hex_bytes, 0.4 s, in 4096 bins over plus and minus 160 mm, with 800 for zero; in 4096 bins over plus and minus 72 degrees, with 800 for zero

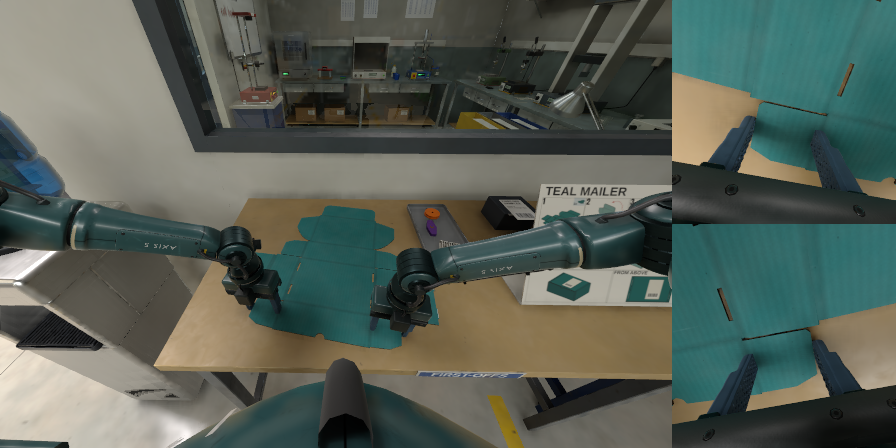R 122 511 241, -7 100 1, 98 7 -17, 61. L -178 512 294, 5 100 -1, 99 -5 -16, 61. Base. Head 2 40. Camera 526, 0 64 77, 100 0 0

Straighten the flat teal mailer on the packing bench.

79A98D7E37FA7F37457506049AF82080480F744754800800800800800
